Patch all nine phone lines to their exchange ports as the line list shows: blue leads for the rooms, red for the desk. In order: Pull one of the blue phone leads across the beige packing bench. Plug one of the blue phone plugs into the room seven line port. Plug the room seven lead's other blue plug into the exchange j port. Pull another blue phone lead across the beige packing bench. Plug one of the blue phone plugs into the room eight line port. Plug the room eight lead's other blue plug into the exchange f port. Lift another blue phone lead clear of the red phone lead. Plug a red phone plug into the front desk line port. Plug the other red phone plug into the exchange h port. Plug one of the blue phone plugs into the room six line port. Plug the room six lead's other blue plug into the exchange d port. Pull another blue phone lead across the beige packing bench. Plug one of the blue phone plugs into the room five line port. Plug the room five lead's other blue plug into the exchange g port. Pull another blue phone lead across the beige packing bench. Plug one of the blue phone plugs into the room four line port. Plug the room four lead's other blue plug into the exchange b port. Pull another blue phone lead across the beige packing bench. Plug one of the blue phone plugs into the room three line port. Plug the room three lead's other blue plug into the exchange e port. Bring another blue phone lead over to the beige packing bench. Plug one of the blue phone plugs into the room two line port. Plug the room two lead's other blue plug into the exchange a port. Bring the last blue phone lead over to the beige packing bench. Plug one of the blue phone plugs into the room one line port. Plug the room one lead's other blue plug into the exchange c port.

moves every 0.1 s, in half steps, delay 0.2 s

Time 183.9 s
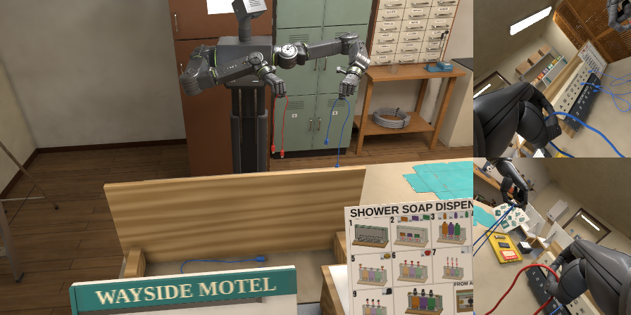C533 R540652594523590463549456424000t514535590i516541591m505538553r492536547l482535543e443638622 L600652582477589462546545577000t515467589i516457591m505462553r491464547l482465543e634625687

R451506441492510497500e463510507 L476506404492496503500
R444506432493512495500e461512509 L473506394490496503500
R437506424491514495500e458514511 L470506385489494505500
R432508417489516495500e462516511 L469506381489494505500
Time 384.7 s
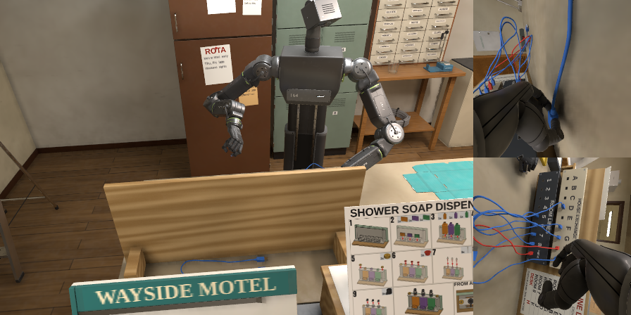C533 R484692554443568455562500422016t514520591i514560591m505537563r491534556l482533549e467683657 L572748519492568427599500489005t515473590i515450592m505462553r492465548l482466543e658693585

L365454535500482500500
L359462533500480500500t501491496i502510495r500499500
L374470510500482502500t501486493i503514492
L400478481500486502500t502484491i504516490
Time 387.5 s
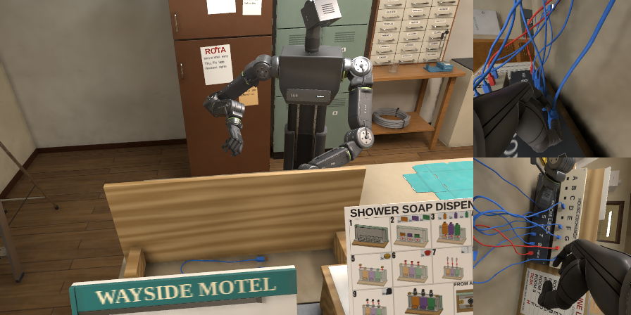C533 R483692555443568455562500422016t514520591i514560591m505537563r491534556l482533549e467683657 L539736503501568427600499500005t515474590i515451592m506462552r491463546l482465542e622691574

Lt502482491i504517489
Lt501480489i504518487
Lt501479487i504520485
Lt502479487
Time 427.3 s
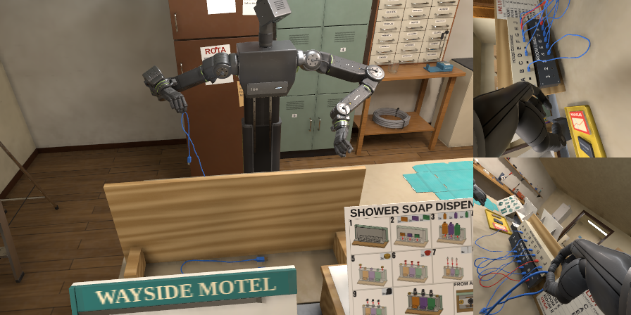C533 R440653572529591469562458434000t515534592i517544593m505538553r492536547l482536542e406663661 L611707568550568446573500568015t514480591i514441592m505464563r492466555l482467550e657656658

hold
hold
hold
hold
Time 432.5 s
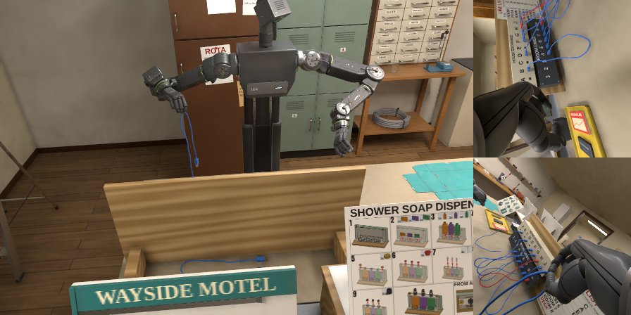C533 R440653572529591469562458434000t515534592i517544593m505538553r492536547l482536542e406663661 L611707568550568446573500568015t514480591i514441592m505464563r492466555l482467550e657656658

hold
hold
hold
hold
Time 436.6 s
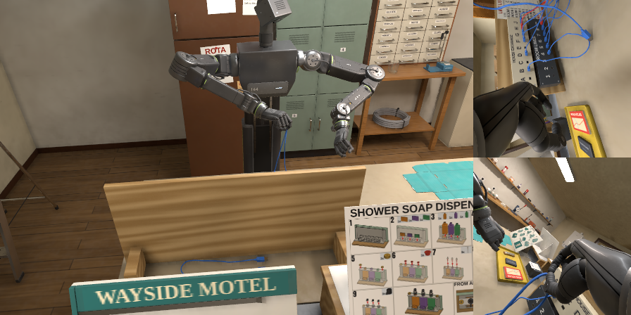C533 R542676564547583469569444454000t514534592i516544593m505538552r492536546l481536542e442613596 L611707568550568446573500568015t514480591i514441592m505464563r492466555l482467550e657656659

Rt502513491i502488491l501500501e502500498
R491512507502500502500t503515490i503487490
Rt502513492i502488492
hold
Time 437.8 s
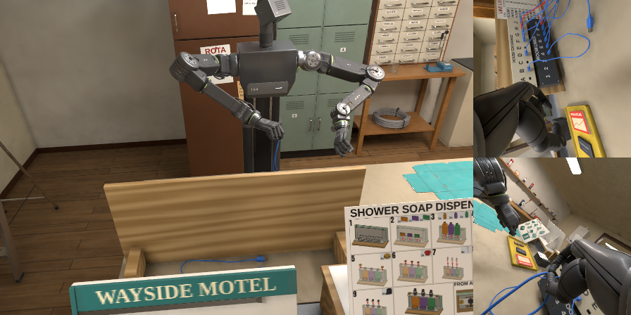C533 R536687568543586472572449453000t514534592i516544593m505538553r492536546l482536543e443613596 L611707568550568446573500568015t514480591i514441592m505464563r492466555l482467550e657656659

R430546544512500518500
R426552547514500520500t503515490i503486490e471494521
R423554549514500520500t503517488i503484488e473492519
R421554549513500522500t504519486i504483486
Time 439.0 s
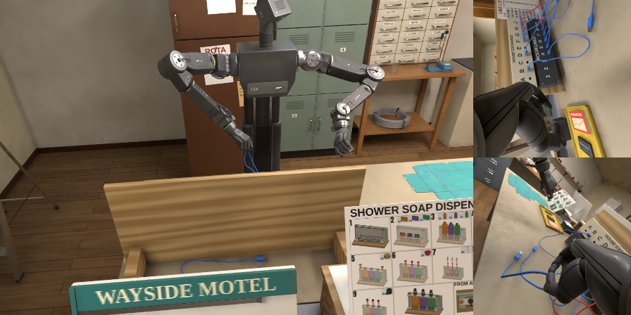C533 R500714590512599492583486446000t514534592i516544593m505538553r492536546l482536543e430614605 L611707568550568446573500568015t514480591i514441592m505464563r492466555l482467550e657656659

R445544533510500515500
R461530525507500511500
hold
R491506507501500504500t504520485i504482485
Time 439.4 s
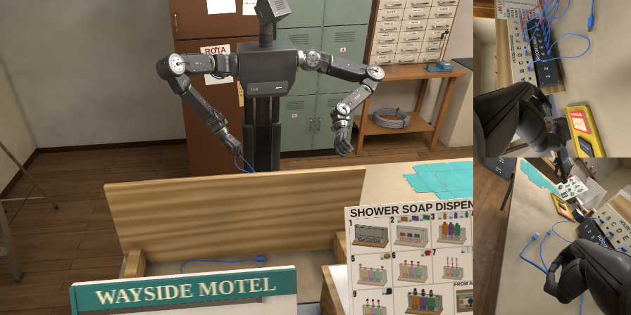C533 R488723597502600499583498445000t514534592i516544593m505538553r492536546l482536543e428617605 L611707568550568446573500568015t514480591i514441592m505464563r492466555l482467550e657656659

Rt503516489i503486489m500500499r500501499l500500499
Rt502513492i502488492r500501500
hold
Rt502513491
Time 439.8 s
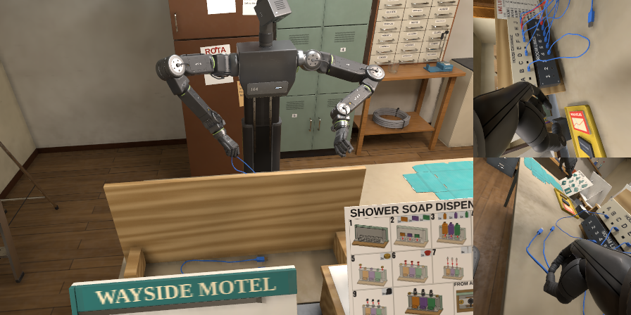C533 R487724598500600500583500445000t514534592i516544593m505538552r492537546l482536542e428617605 L611707568550568446573500568015t514480591i514441592m505464563r492466555l482467550e657656659

Rm500500501l500500501
R500508502r500499500e502508498 L500508502e500510500
R500524502e502524498 L500524502e500526500
R500542502e502542498 L500542502e500544500
R500556502e500558498 L500556502e498556500
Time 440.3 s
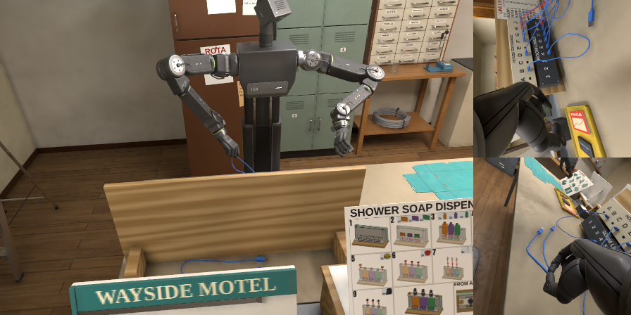C533 R487725598500600500583500445000t514534592i516544593m505538553r492536547l481536543e429618605 L611708568550568446573500568015t514480591i514441592m505464563r492466555l482467550e657657659

R500562502e500562498 L500562502e498560500
R500558502e500560498 L498558502e498558500
R500552502e500554500 L498552502e498554500
R500546502e500548500 L500546502e500548500
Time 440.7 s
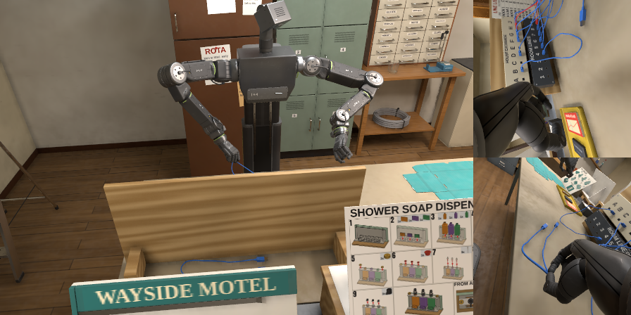C533 R487735598499600500583501445000t514534592i516544593m505538553r492536547l481536543e429629604 L611718568550568446573500568015t514480591i514441592m505464563r492466555l482467550e656667659

R500546502e500548500 L500546502e500548500
R500540502e500540502 L500538502e502544500
Re501524504 L500524502e502532500
R498510502
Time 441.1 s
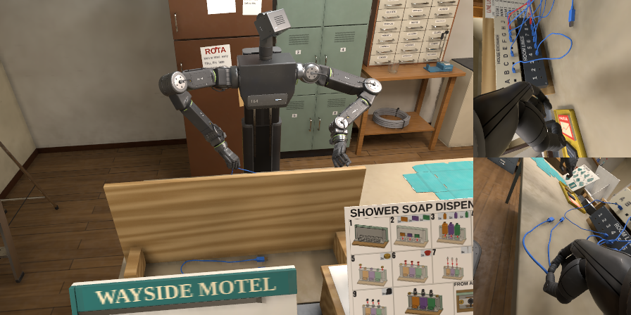C533 R487743598500600500583500445000t514534592i516544593m505538553r492536547l481536543e428637604 L611727568550568446573500568015t514480591i514441592m505464563r492466555l482467550e656675659

hold
hold
hold
hold
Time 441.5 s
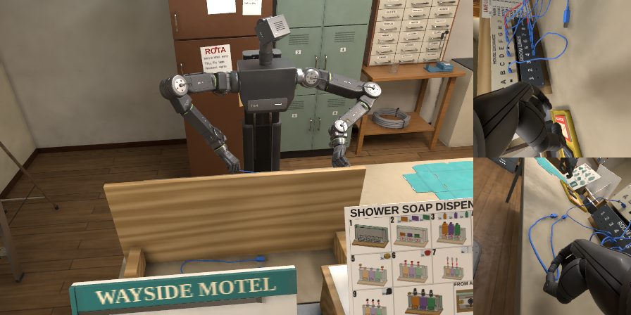C533 R486745598500600500583500445000t514534592i516544593m505538553r492536547l481536543e428638605 L611728568550568446573500568015t514480591i514441592m505464563r492466555l482467550e657677659

Rt502512492i502489492r500500501l500499500
Rt501504496i500498496m500499503r500499502l500500501
Rt500492499i499509498m500500505r500498505l501499503
Rt500486500i498515499m500499508r500498507l501499504
Rt500483501i498515500r500499506l501498506
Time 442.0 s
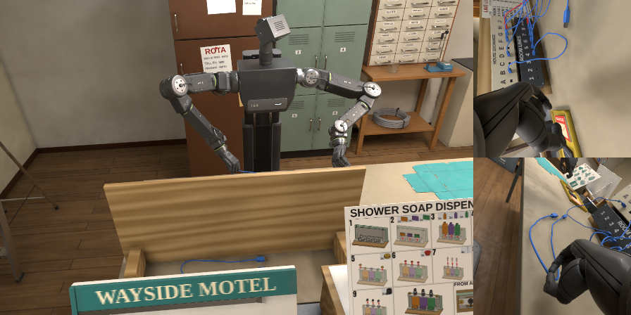C533 R486746598500600500583500445000t514533591i516545591m505537555r492535549l481535544e428638605 L611729568550568446573500568015t514480591i514441592m505464563r492466555l482467550e657677659

Rt500490501i499509501m500500504
Rt500497499i500503500m500500502r500500502
hold
hold
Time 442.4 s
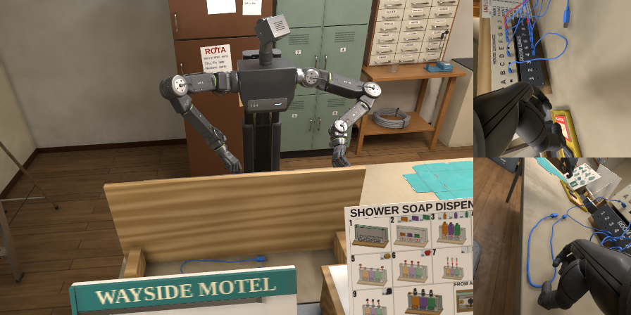C533 R486746598500600500583500445016t514519591i514560591m505537562r492534555l482533550e428638605 L611729568550568446573500568015t514480591i514441592m505464563r492466555l482467550e657677659

hold
R500496502 L500496502
R500486502e502486498 L500486502e500488500
R500470502e502470498 L500470502e500472500
R500452500e502452500 L500452502e500454500
R500438502e499440504 L500438502e502444500
R500436502e499436504 L500434502e502442500
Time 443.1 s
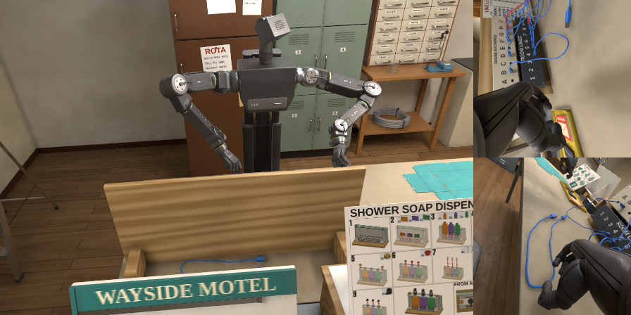C533 R487742598500600500584500445016t514519591i514560591m505537562r492534555l482533550e429634605 L611726568550568446573500568015t514480591i514441592m505464563r492466555l482467550e657673659

R500442502e500444502 L500440502e500446500
R500446502e500446500 L500444502e500448500
R500448502e500448500 L500448502e500450498
R500454502e500454498 L498454502e500454498
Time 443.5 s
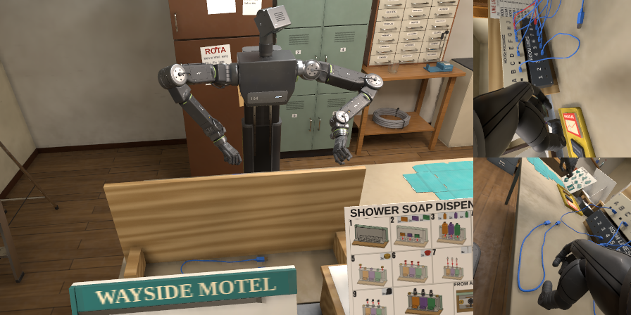C533 R487732598500600500583500445016t514519591i514560591m505537562r492534555l482533550e428623605 L611715568550568446573500568015t514480591i514441592m505464563r492466555l482467550e657663659

R500466502e501468494 L498468502e498462500
Re501484494
L500494502
hold
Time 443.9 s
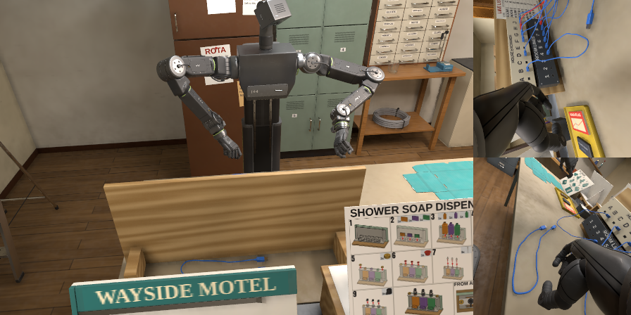C533 R487724598500600500584500445016t514519591i514560591m505537562r492534555l482533550e429617605 L611708568550568446573500568015t514480591i514441592m505464563r492466555l482467550e657656658

hold
hold
hold
R498498498498500500500
R493494489494502499500
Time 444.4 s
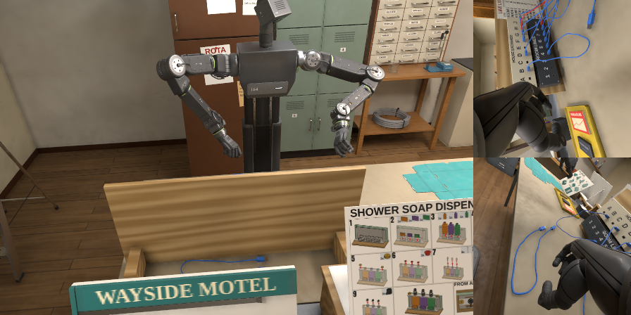C533 R487724598500600500583500445016t514519591i514560591m505537562r492534555l482533550e429617605 L611708568550568446573500568015t514480591i514441592m505464563r492466555l482467550e657656659

R489488474486502500500e479502520
R481482459477504503500e463504534
R473474444469506504500e452510548
R460464430461510507500e442514563
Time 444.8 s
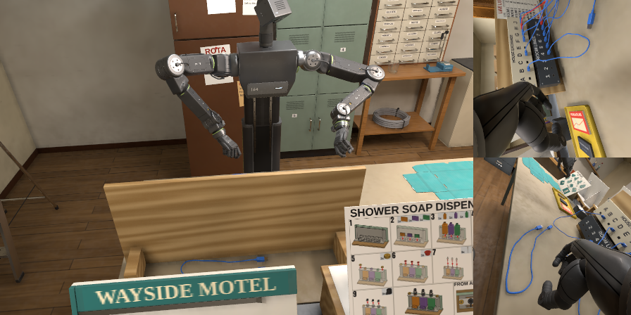C533 R485723594499600493583497444016t514519591i514560591m505537562r492534555l482533550e425617608 L611708568550568446573500568015t514480591i514441592m505464563r492466555l482467550e657656659

R448456421454512510500e434522578
R432448415452516516500e430534594
R416444415451520522500e428546608
R401438421450524528500e432562620
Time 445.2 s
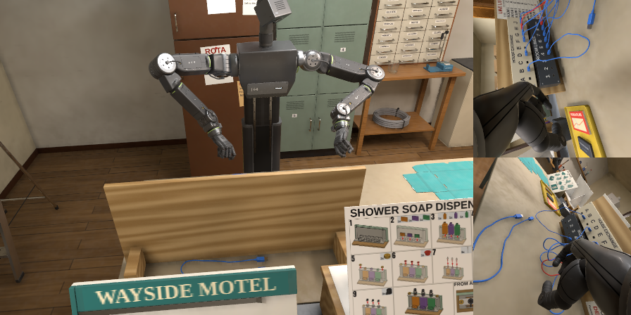C533 R477716580492595469580487441016t514519591i514560591m505537562r492534555l482533550e414620620 L611707568550568446573500568015t514480591i514441592m505464563r492466555l482467550e657656659

R386438431456528533500e441576630
R376440446461530537500e455594635
R370448463469532538500e471610635
R369460483479534538500e489624634
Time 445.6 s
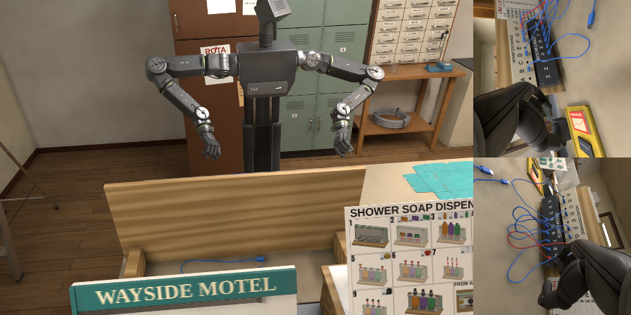C533 R458705566470580448573484433016t514519591i514560591m505537562r492534555l482533550e403632642 L611707568550568446573500568015t514480591i514441592m505464563r492466555l482467550e657656659

R375474502490532535500e512638627
R389492518498528530500e534648617
R410508529507520525500e556656602
R431524536512512520500e578658586
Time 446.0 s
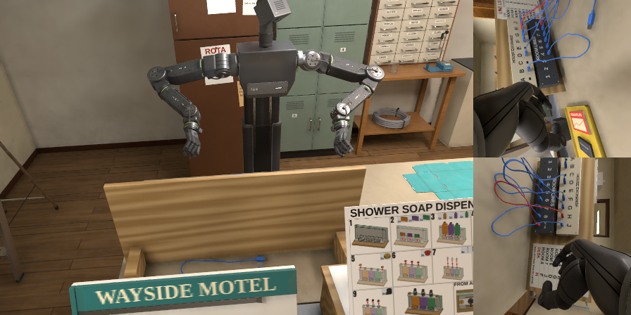C533 R435699564446567450562491422016t514519591i514560591m505537562r492534555l482533550e404654665 L611707568550568446573500568015t514480591i514441592m505464563r492466555l482467550e657656658

R455534539517504512500e596654569
R479542536515496508500e611644550
R502546531514486502500e619632533
R521546523510480499500e623616520
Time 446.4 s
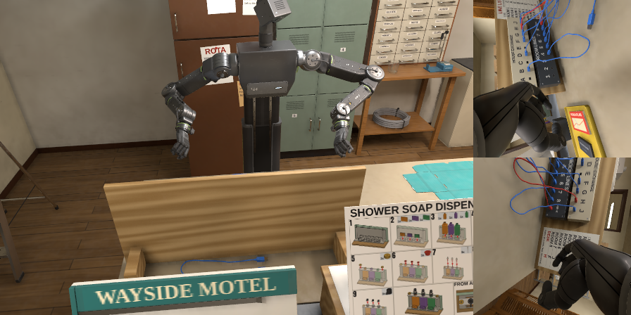C533 R425704570438566458559503419016t514519591i514560591m505537562r492534555l482533550e418680678 L611707568550568446573500568015t514480591i514441592m505464563r492466555l482467550e657656658

R536542517506476497500e622600505
R545536510501474496500e619582497
R548528504499474496500e610566492
R546522500495476495500e596550488
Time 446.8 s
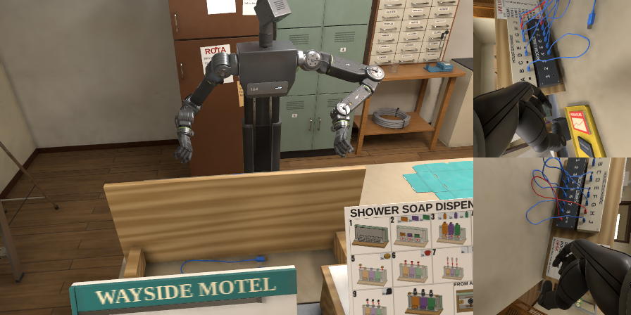C533 R430712573445569453569506428016t514519591i514560591m505537562r492534555l482533550e439699680 L611707568550568446573500568015t514480591i514441592m505464563r492466555l482467550e657656658

R543516497495480495500e582538486
R536510499495484495500e564528488
R527506497494488497500e545518492
R514504500e527510495
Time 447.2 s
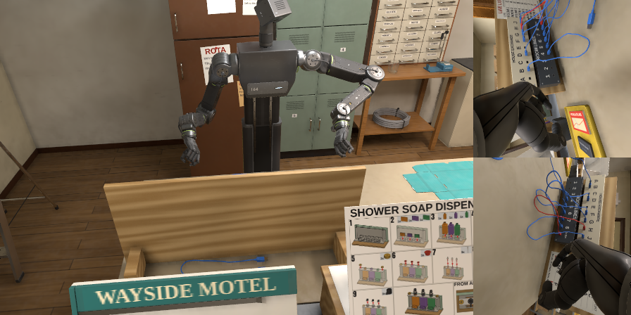C533 R439715572453569444578502437016t514519591i514560591m505537562r492534555l482533550e454706678 L611707568550568446573500568015t514480591i514441592m505464563r492466555l482467550e657656658

hold
hold
R500498502
hold
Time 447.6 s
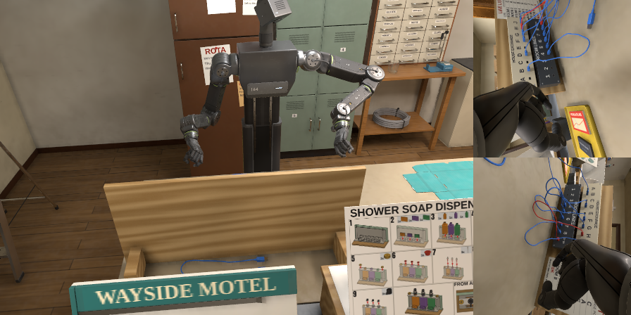C533 R441716572455568442579500439016t514519591i514560591m505537562r492534555l482533550e458708677 L611707568550568446573500568015t514480591i514441592m505464563r492466555l482467550e657656658

hold
L485504506500498500500
L468510510500494500500
L437522516500490500500
L411532521500484500500
R498500502 L386542526500480500500
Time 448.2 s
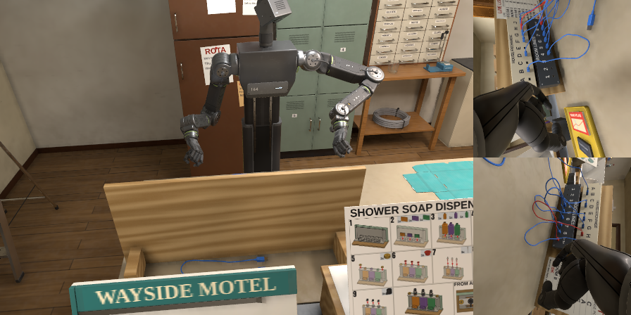C533 R441716572455568442579500439016t514519591i514560591m505537562r492534555l482533550e458708677 L608709569551568447572500570015t514480591i514441592m505464563r492466555l482467550e655661657

L373546530500478500500
L367546532500478500500
L365546531500478500500e351650501
L369544530500478500500e317652547
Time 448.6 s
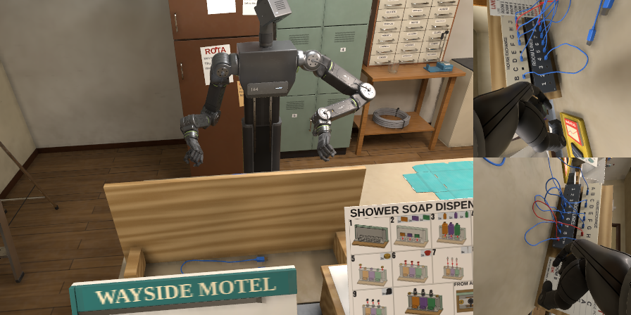C533 R441716572455568442579500439016t514519591i514560591m505537562r492534555l482533550e458708677 L590716573557568454563500578015t514480591i514441592m505464563r492466555l482467550e640685651

L383542530500480500500e307630574
L410534525500484500500e340586570
L439524519500488500500e387548552
L468512510e438522528
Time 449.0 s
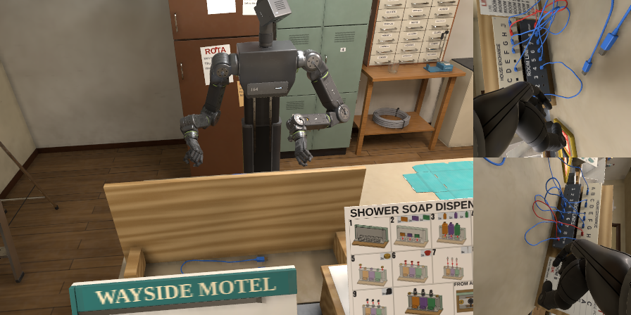C533 R440716572455568442579500439016t514519591i514560591m505537562r492534555l482533550e458708677 L568724578562569462553500585015t514480591i514441592m505464563r492466555l482467550e610707659

hold
hold
hold
hold
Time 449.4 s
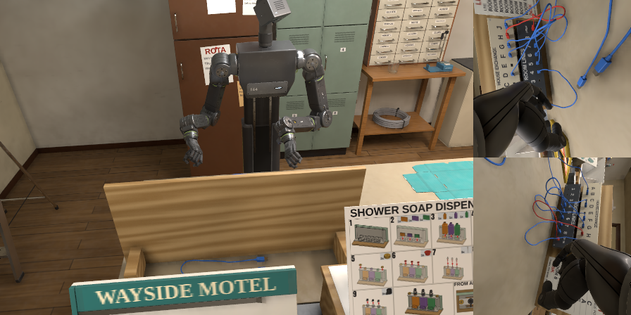C533 R440716572456568442579500439016t514519591i514560591m505537562r492534555l482533550e458708677 L562726579563569464549500587015t514480591i514441592m505464563r492466555l482467550e602710663

L500500502 B500500499
B502504490
B506511473
B510517455
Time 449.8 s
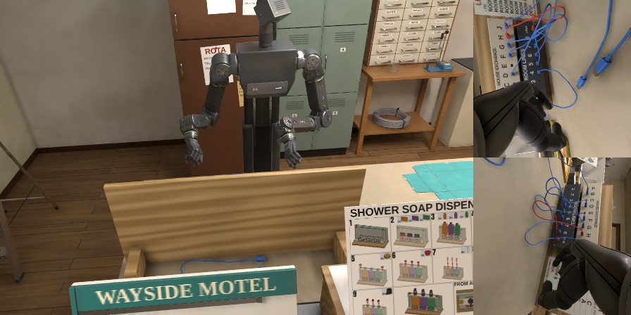C533 R440716573455568442579500438016t514519591i514560591m505537562r492534555l482533550e458708678 L561726579563568463550500586015t514480591i514441592m505464563r492466555l482467550e602710662

L508500499500500500500 B513521444
B514523440
L500500500 B513522444
B510518455
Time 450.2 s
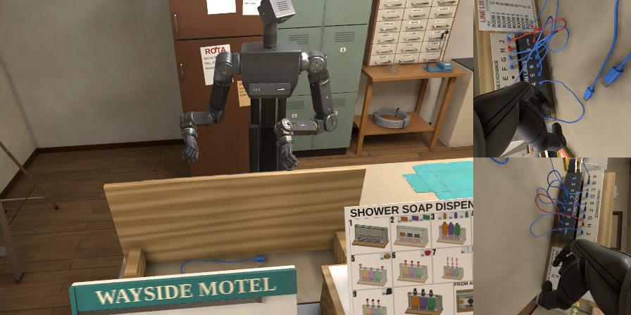C533 R433716583447568450569500427016t514519591i514560591m505537562r492534555l482533550e467708684 L554726570557568454563500578015t514480591i514441592m505464563r492466555l482467550e607710646

B506511472
hold
hold
hold
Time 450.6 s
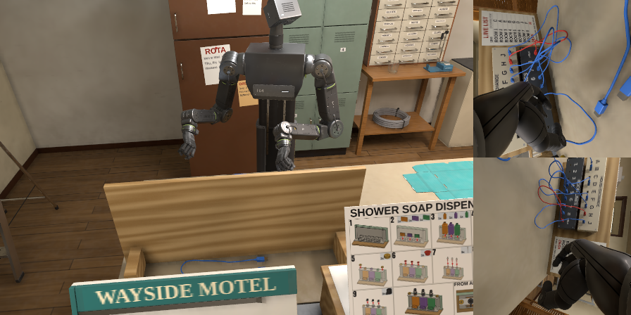C533 R430716589442568455562500421016t514519591i514560591m505537562r492534555l482533550e473708687 L549726566552568449570500572015t514480591i514441592m505464563r492466555l482467550e608710636

hold
hold
hold
hold
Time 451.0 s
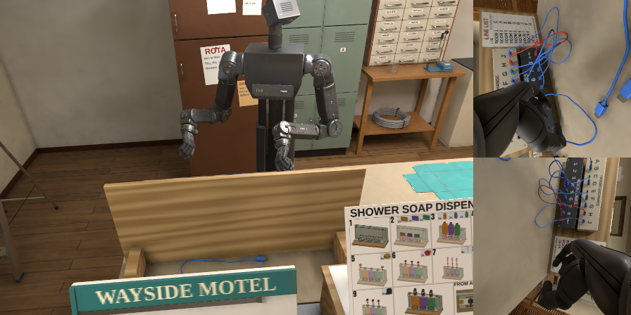C533 R430716589442568455562500421016t514519591i514560591m505537562r492534555l482533550e473708687 L549726566553568449570500572015t514480591i514441592m505464563r492466555l482467550e608710637

hold
L500508502
L502520500e494504519
L502540500e485506540
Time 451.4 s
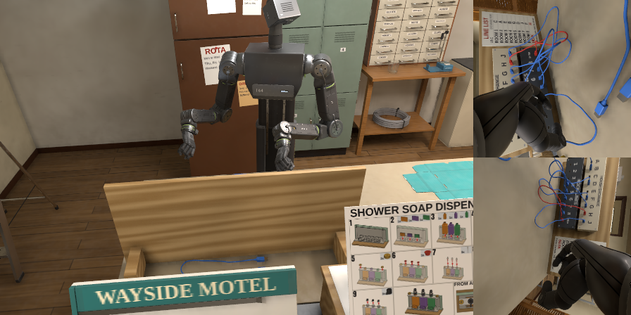C533 R430716589442568455562500421016t514519591i514560591m505537562r492534555l482533550e473708687 L549727566553568449570500572015t514480591i514441592m505464563r492466555l482467550e608710637

L502556500e477508554
L500568500e482506544
L500570500
L500558500
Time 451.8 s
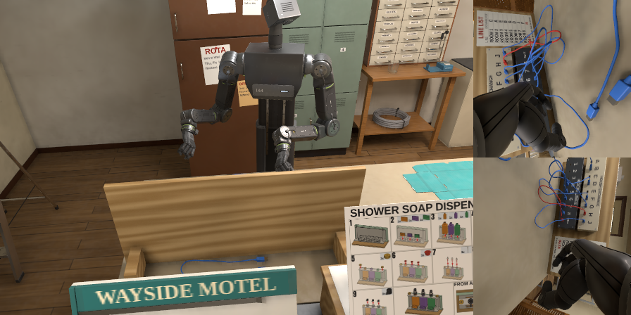C533 R430716589442568455562500421016t514519591i514560591m505537562r492534555l482533550e473708687 L549735566553568449569500572015t514480591i514441592m505464563r492466555l482467550e605711644

L502540500
L502522502
L502508502
hold
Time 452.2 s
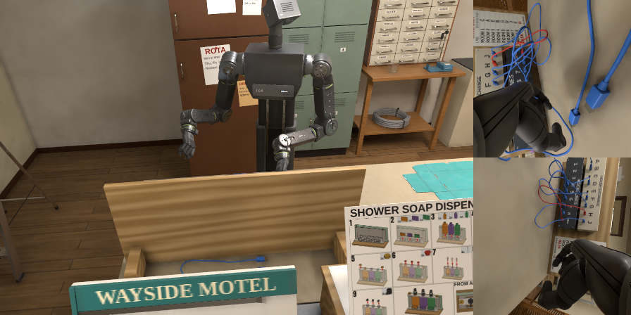C533 R430716589442568455562500421016t514519591i514560591m505537562r492534555l482533550e473708687 L549743565553568449570500572015t514480591i514441592m505464563r492466555l482467550e605711645

hold
L504504499
L506512497
L511526493500502500500
L513536490
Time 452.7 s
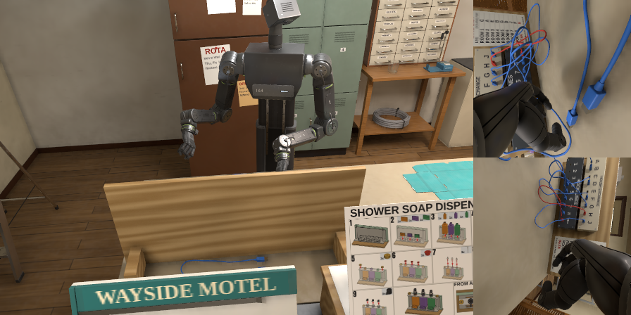C533 R430716589442568455562500421016t514519591i514560591m505537562r492534555l482533550e473708687 L549744565553568449570500572015t514480591i514441592m505464563r492466555l482467550e605711645

L511540491
L507536495
L504526499
L502516500
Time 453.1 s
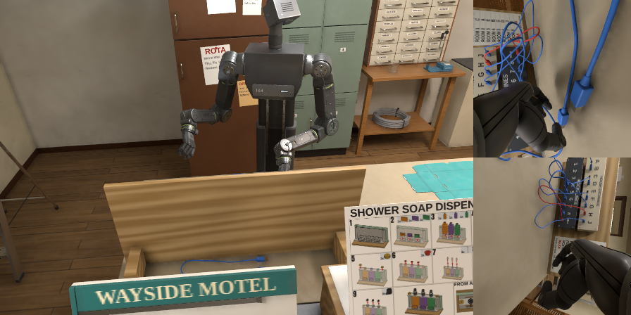C533 R430716589442568455562500421016t514519591i514560591m505537562r492534555l482533550e473708687 L551750564552568449570500571015t514480591i514441592m505464563r492466555l482467550e606711645

hold
L500502502
hold
hold
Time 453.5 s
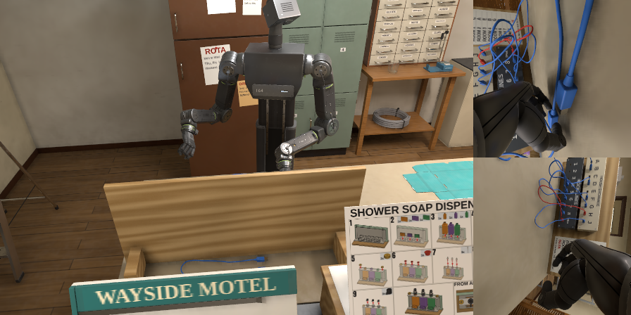C533 R430716589442568455562500421016t514519591i514560591m505537562r492534555l482533550e473708687 L551753563552568449570500571015t514480591i514441592m505464563r492466555l482467550e605711645

Lt500495500i500505500
hold
Li500505500
Li501505500
Li501505500
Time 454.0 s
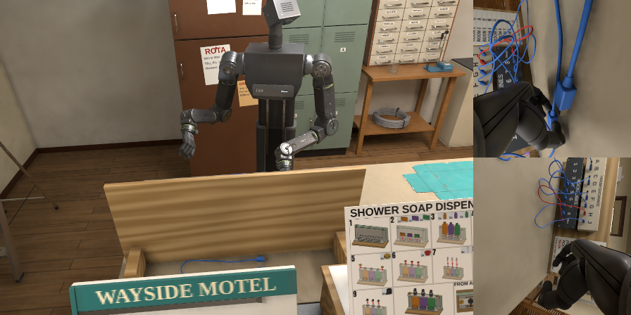C533 R430716589442568455562500421016t514519591i514560591m505537562r492534555l482533550e473708687 L551753564552568449570500571009t514476591i514445592m505464563r492466555l482467550e605711645

Lt501498500i501506500
Lt500497500
Lt500501499i500501499
Lt501493496i502508495m500500498r499500499l500500499
Lt502484491i503516489m500500497r500500498l500500498
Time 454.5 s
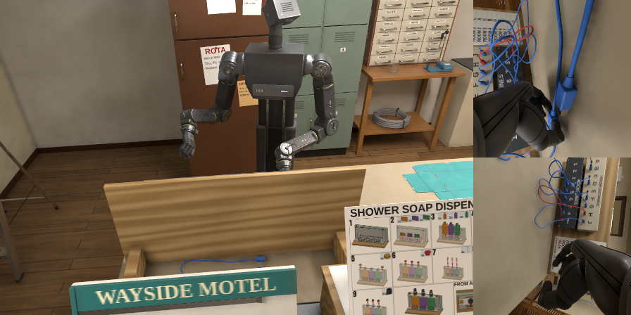C533 R430716589442568455562500421016t514519591i514560591m505537562r492534555l482533550e473708687 L551753564552568449570500571005t515474591i515450593m505464563r492466555l482467550e605711645

Lr500500497l501500498
Lt501487494i501513493m500500497l501500498
Lt501491496i501510495m500500497r500500498l501500498
Lt501490495i501511494r500500498l500500498
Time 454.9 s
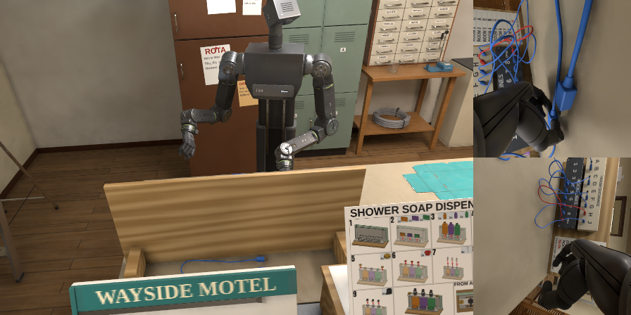C533 R430716589442568455562500421016t514519591i514560591m505537562r492534555l482533550e473708687 L551753564552568449570500571004t515474590i516450591m505464560r492466553l482467548e605711645

Lt501488494i500512493m500500497r500500498l500500498
Lt502486493i501514492r500500498l500500498
Lt502485492i501515490m500500497r500500498
L502500500t502486493i502514491r500500498l500499498
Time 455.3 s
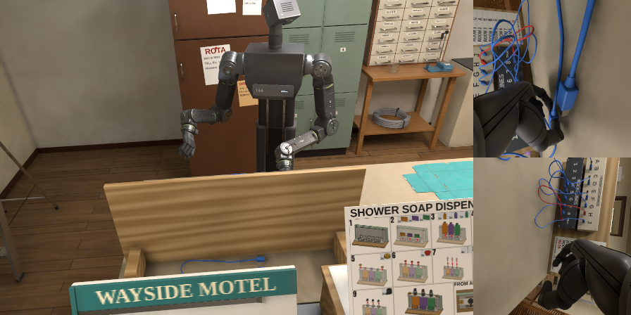C533 R430716589442568455562500421016t514519591i514560591m505537562r492534555l482533550e473708687 L551753564552568449570500571004t514474590i517451592m505464556r492467551l482467546e605711645

Lt501491496i502510495m500500498r500499498
Lt501493497i501508496m500499498
L502500500t501491496i501509495l500499499
Lt501492496i501508495r499499499
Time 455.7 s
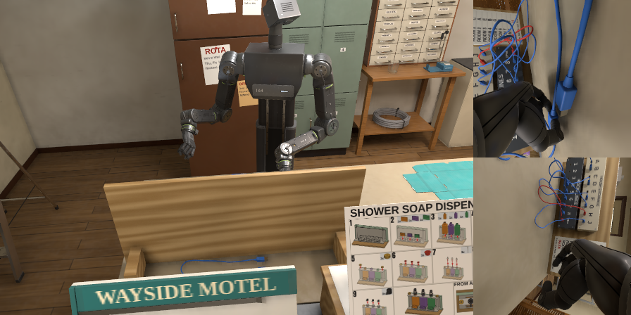C533 R430716589442568455562500421016t514519591i514560591m505537562r492534555l482533550e473708687 L551753564552568449570500571004t515474590i516451592m505464554r492466548l482466544e605711645

Lt501493497i501507496m500499500
L502500500l500499499
Lr500499499
hold
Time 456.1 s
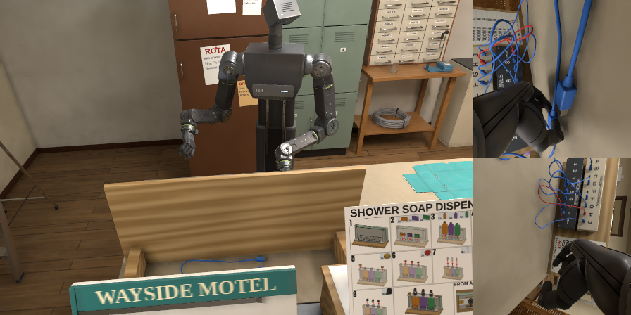C533 R430716589442568455562500421016t514519591i514560591m505537562r492534555l482533550e473708687 L551753563552568449570500571005t515474590i515451592m505462553r491465547l482465543e606711645

L502498500
L502488500
L500474498500502500500
L500448488500510500500
L500430472500518500500
